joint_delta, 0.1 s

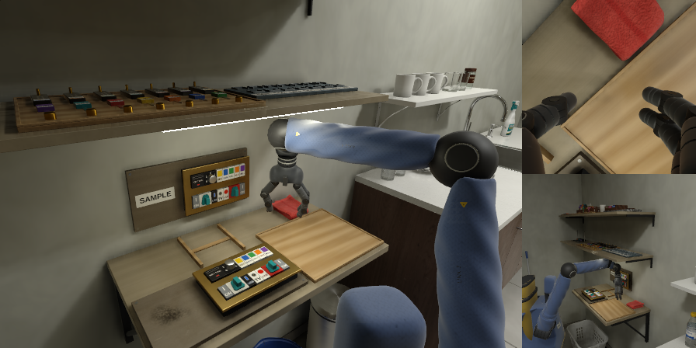R joints 158 7 -133 87 -69 60 -95, 725 -27 83, 13 -5 -99, -33 -94 0, 84, tips 0 -54 176, 15 53 178, -15 53 178. Torso joints 186. Base. Camera -209 233 602, 91 -17 -38, -17 -98 2

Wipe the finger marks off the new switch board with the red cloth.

R468498474448504481370501t500500500i500500500m500500500 T501 B500500500
